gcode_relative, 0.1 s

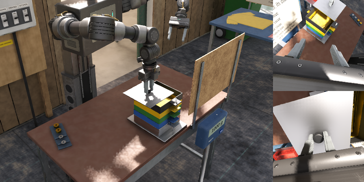R 537 -152 262, 0 0 -100, 16 99 0, 27. L 488 209 399, 20 -67 -71, -96 -28 0, 71. Base. Camera 1163 -1184 1049, -47 69 -55, 82 57 1

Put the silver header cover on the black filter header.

T1 G91 G1 X2.1 Y13.3 Z-1.1 A0.0 B0.0 C0.0 S0.4
